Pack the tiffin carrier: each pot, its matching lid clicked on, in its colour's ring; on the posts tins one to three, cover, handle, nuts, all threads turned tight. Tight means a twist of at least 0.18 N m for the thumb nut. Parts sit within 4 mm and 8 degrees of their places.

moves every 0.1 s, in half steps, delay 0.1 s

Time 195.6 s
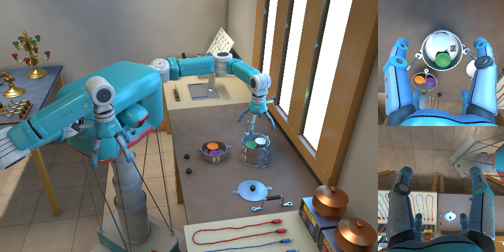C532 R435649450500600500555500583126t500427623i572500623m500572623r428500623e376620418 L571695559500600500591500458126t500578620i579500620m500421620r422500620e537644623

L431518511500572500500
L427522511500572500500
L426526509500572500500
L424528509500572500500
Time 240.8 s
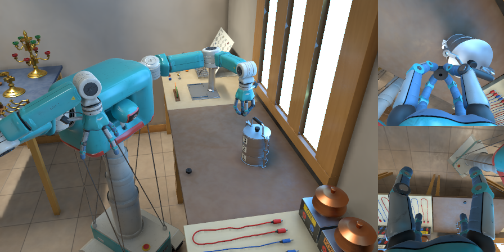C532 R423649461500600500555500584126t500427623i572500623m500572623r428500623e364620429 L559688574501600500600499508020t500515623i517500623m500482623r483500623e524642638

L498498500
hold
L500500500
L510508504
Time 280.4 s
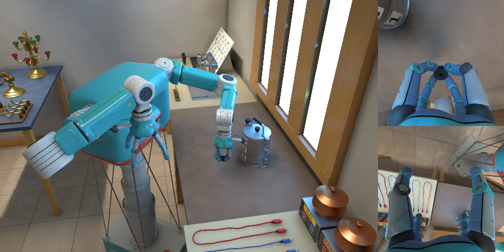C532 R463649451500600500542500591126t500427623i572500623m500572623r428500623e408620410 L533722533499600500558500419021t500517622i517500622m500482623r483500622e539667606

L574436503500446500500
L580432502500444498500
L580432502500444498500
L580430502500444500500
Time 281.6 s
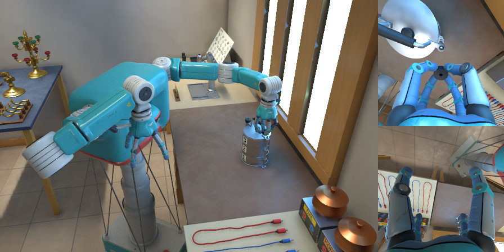C532 R462649451500600500542500591126t500427623i572500623m500572623r428500623e408620410 L576688534500600501600500508021t500517622i517500622m500483623r483500622e541646597

hold
hold
hold
L507508512
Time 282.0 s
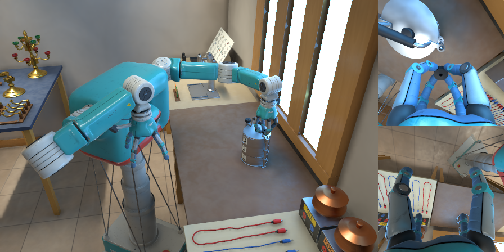C532 R462649451500600500542500591126t500427623i572500623m500572623r428500623e408620410 L576688534500600500600500508021t500517622i517500622m500483623r483500622e541645597

L517516523
L523520527
L521520525500502500500
L513520519
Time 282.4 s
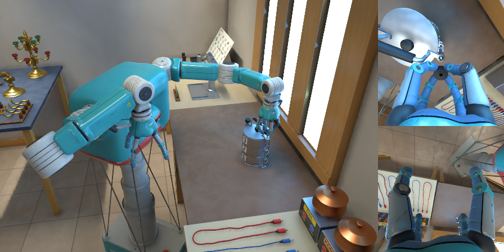C532 R462649451500600500542500591126t500427623i572500623m500572623r428500623e408620410 L579691538500600500600500508021t500517622i517500622m500483623r483500622e541647599

L507520512
L502516506
L500512502
L498508500
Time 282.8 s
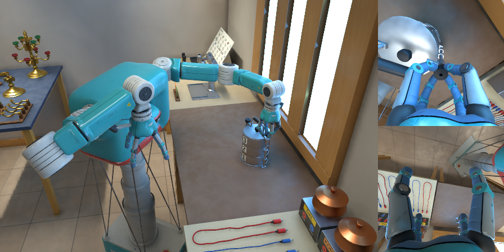C532 R462649451500600500542500591126t500427623i572500623m500572623r428500623e408620410 L582697541500600500600500507021t500517622i517500622m500483623r483500622e541649601

L498508500
hold
Lt500493497i492501497m500513494r510501496
Lt500492497i490501496m500514493r512501495
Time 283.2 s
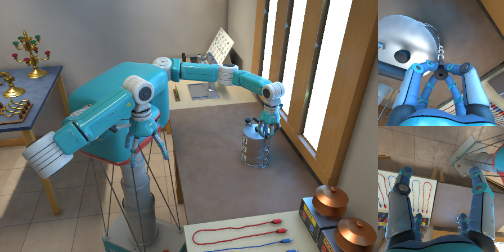C532 R462649451500600500542500591126t500427623i572500623m500572623r428500623e408620410 L581698541500600500600500507021t500517622i517500622m500483622r483500622e541650601

Lt500491496i489501495m500516492r513501494
Rt500504500i496500500m500496500r504500500 L500500502500506500500t500490495i488501494r514501493
Rt500512500i488500500m500488500r512500500 L498500500500542500500i488501494r514501493
L498498500500580500500i488501495r514501494
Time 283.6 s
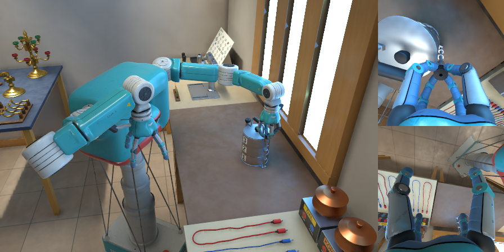C532 R462649451500600500542500591126t500430623i570500624m500570624r430500624e408620410 L581698541500600500600500501020t500516622i517500622m500483622r483500622e541650601

Rt500510499i490500499m500490499r510500499 L498498500500594500500i488501495r513501494
Rt500507499i490500499m500490499r510500499 L498498500500588500500t500493497i491501496m500513494r510501495
Rt500506500i489500500m500489500r511500500 L498498500500560500500t500498499i497500498m500504498r504500498
Rt500505500i488500500m500488500r512500500 L498498500500534500500t500501500i501500500m500499500r499500500
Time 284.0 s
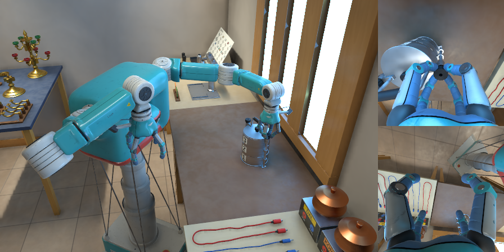C532 R462649451500600500542500591099t500443623i555500623m500555623r445500623e408620410 L581698541500600500581500442021t500517622i517500622m500483622r483500622e541649601

Rt500505500i487500500m500487500r513500500 L498498500500516500500t500502500i502500500m500498500r498500500
Rt500507500i488500500m500488500r512500500 Lt500503500i503500500m500497500r497500500
Rt500508500i488500500m500488500r512500500 Lt500503500i503500500m500497500r497500500
Rt500509500i488500500m500488500r512500500 L500496502500496500500
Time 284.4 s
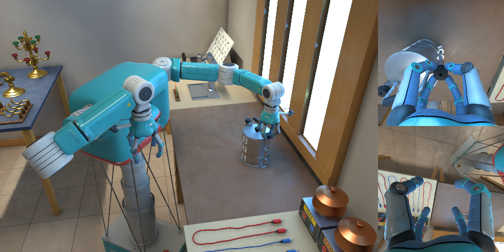C532 R462649451500600500542500591078t500450623i541500623m500541623r459500623e408620410 L581698541500600500575500433026t500519622i520500622m500480623r480500622e541649601

Rt500509500i488500500m500488500r512500500 L500488502500478500500t500503500i502500500m500498500r497500500
Rt500512500i488500500m500488500r512500500 L498478500500458500500t500497501i498500501m500503501r502500501
Rt500512500i488500500m500488500r512500500 L498474500500448500500t500490501i490500501m500511501r510500501
Rt500512500i488500500m500488500r512500500 L500476500498450500500t500489501
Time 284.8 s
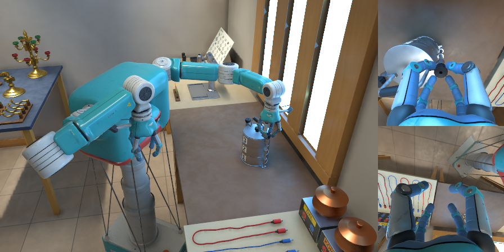C532 R462649451500600500542500591052t500463623i528500623m500528623r472500623e408620410 L581696541500600501587500451028t500520623i521500623m500479623r479500623e541648601

Rt500512500i487500500m500487500r513500500 L500484500500468500500t500497499i496500499m500505498r504500499
R502498504t500512500i487500500m500487500r513500500 Lt500493497i490500496m500511495r510500496
R515504521506506496500t500512500i494500499m500494499r506500499 Lt500497499i497500499m500504499r503500499
R526510535510510494500t500512500i495500499m500495499r505500499 Lt500493498i492500497m500508497r508500497
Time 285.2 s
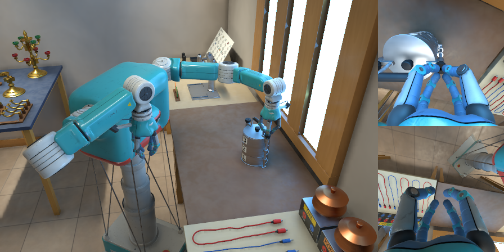C532 R463649452500600500543500590023t500478623i514500624m500514624r486500624e409620410 L582693541500600501595501468007t500510622i511500622m500491621r489500622e541647600

R519508529506508496500t500506499i494500498m500494498r506500498 Lt500492496i489500494m500511494r511500494
Rt500510494i481500490m500481490r519500490 Lt500502502i501500502m500498502r499500502
Rt500504500i499500500m500499500r501500500 Lt500501500i499500500m500501500r501500500
Rt500510495i488500492m500488492r512500492 Lt500503502i502500502m500497502r498500502
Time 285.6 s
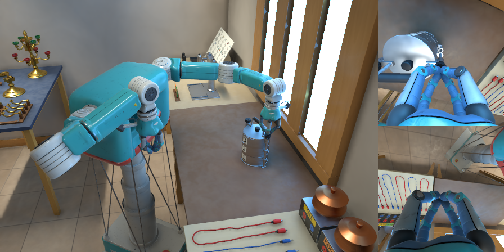C532 R467651456502600504547495588004t500489620i506500621m500507621r494500621e413620411 L582693541500600501595501468003t500508622i509500622m500492622r491500622e541647600

Rt500498502i504500502m500503501r496500502 Lm500498501
R504498506502500500500t500502499i494500497m500493497r506500497 L498498500500492500500
R525508533510508494500t500499502i504500502m500502502r496500502 L498498500498456500500
R549520564516518491500t500502499i496500498m500495498r504500498 L498500502498416498500
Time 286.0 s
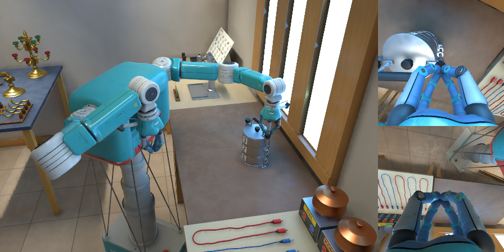C532 R467651457502600505547495588005t500490622i507500621m500509622r493500621e413620411 L582693541500600501595501470006t500510623i510500623m500491623r490500623e541647600

R561524579519522489500t500504498i494500497m500493496r506500497 L500500502500398500500
R562524581519522485500t500500501i502500502m500501501r498500502 L500498502500394500500
R559524579519522483500i504500502m500502501r496500502e556510512 L498496500500392500500e500510496
R559524579519522483500e557510517 L498496502500392500500
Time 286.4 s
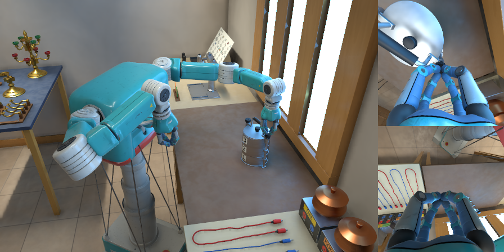C532 R481657474514597518559477577006t500490623i508500622m500509623r492500622e426623412 L582694541500600500588500548007t500510624i510500623m500490623r490500623e541648601

R558524581519522483500e559514519 L498498502500394500500
R560526581519522483500e561514523 L498498500500394500500
R559526579517522483500e563516527 L498498500500394500500
R559524579515522481500 L498498502500402500500
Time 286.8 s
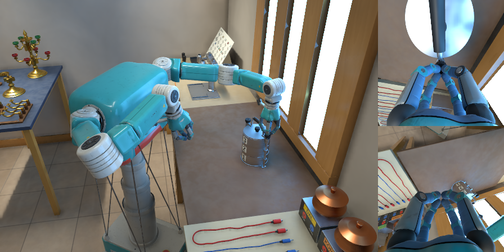C532 R495662492530591528567459562007t500490623i510500623m500510623r490500623e439626417 L582694541500600500527500596007t500510624i510500623m500490623r490500623e541649600

R558526581515522479500 L498506502498442500500
R558526581515524479500 L498516500500494500500
R558526581513524479500 L498514500500552500500
R561526579511522478500 L500514500500596500500
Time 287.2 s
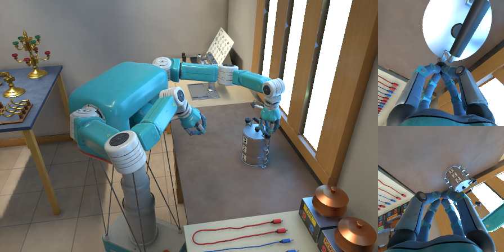C532 R508668510548582531569443544007t500490623i511500623m500510623r489500623e454630425 L581694541500600500500500600006t500510623i510500623m500490623r490500623e541650600

R563526579511522478500 L500514500500614502500
R563526579511522478500 L500514500502618502500t500501500m500499500
R563526579509522476500 L500514500502620500500
R563526579509522476500 L500514500500620500500
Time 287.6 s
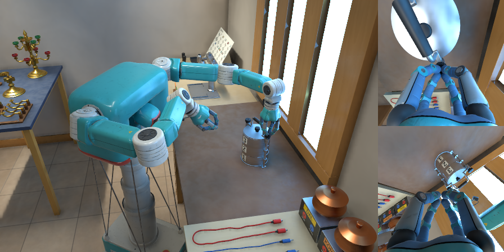C532 R522674527565571528565429528007t500490623i511500623m500510623r489500623e469637440 L581694541500600500573500568006t500510623i510500623m500490623r490500623e541649600

R563528575507520478500e544534586 L500512500500618500500m500499501
R565530565505518480500 L500512500502618500500i501500501
R564530553503514484500 L500512500502618500500r499500501
R562532543503510488500 L502512502500618500500t500501501m500498501
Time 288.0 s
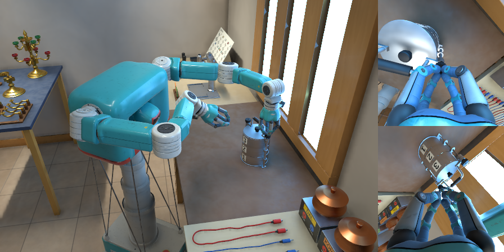C532 R536680543578559521557419515007t500490623i511500623m500510623r489500623e479645460 L581695541500600500599500488006t500510623i510500623m500490623r491500623e541648601

R563532533502506492500 L502512502500620502500
R561532523500504494500 L502512502502618500500r498500501e500512500
R557532517e506516538 L502512500502618500500t500502501e498510500
R556532512e504514536 L502512502500618500500
